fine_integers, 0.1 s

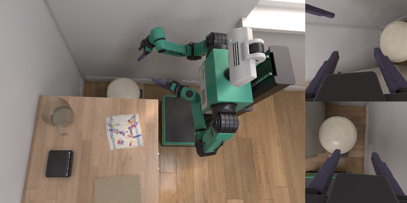R 437 -269 753, 37 -2 -93, -6 -100 0, 62. L 332 -101 734, 77 -46 -44, -49 2 -87, 70. Camera 479 402 1933, -10 -30 -95, -99 -1 10
43678,-26909,75344,30757,-916,5847,6200,33211,-10064,73353,-13963,19131,-13599,7000

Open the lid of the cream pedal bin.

43616,-26917,73554,30756,-919,5848,6200,33233,-10018,71583,-13969,19133,-13598,7000
